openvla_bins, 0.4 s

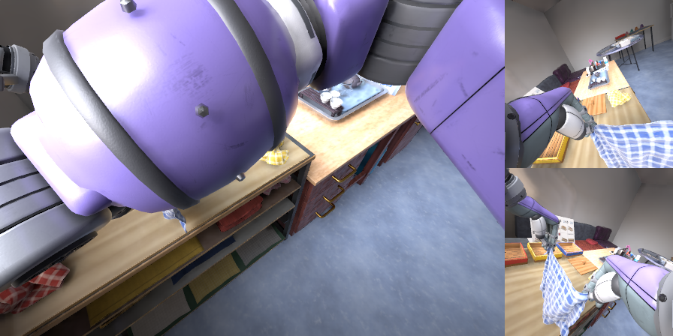R -147 15 344, -19 43 88, 34 -82 47, 0, tips 11 52 122, 22 48 125, 3 53 129, -13 47 122. L -261 -101 441, 24 59 77, -54 74 -40, 0, tips 13 -47 123, 23 -50 126, 4 -44 124, -12 -47 122. Base. Head 0 50. Camera 541, 0 -64 -77

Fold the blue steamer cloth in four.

144 135 149 123 127 130 0 128 128 128 128 128 128 128 128 128 128 128 128 145 135 149 123 130 135 0 128 128 128 128 128 128 128 128 128 128 128 128 128 128 128 128 128
